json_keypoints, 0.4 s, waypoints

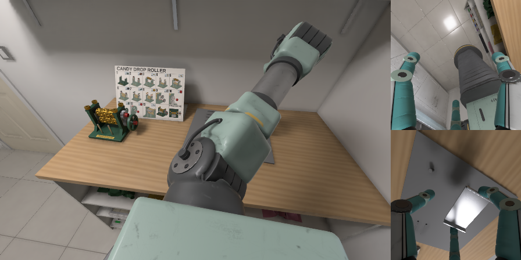R -172 -759 108, 0 0 -100, 5 100 0, 99, tips 0 -54 147, 53 25 147, -54 26 147. L 452 11 433, 0 0 -100, 0 -100 0, 142, tips 0 82 147, 71 -41 147, -71 -41 147. Base. Head -80 42. Camera 37 -86 583, 13 -73 -67, -98 -18 0
{"right": {"points": [-171.5, -758.0, 227.6, -174.7, -817.9, 107.9, -168.7, -699.3, 107.3], "thumb": [0.0, -53.9, 147.3], "index": [52.8, 24.9, 146.6], "middle": [-54.0, 25.7, 146.6]}, "left": {"points": [452.1, 10.6, 552.7, 451.9, -70.2, 432.6, 451.9, 91.9, 432.9], "thumb": [0.0, 82.0, 146.6], "index": [71.1, -41.0, 146.5], "middle": [-71.1, -41.0, 146.5]}, "base": [0.0, 0.0, 0.000], "head": [-1.394, 0.734]}

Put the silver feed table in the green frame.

{"right": {"points": [-173.1, -758.5, 227.3, -175.9, -810.9, 107.6, -170.7, -707.2, 107.1], "thumb": [0.0, -53.5, 147.3], "index": [37.0, 22.0, 146.4], "middle": [-38.0, 22.1, 146.6]}, "left": {"points": [450.1, 10.5, 553.3, 450.0, -70.4, 433.2, 449.9, 91.7, 433.4]}, "base": [4.8, 0.4, 0.000], "head": [-1.392, 0.734]}
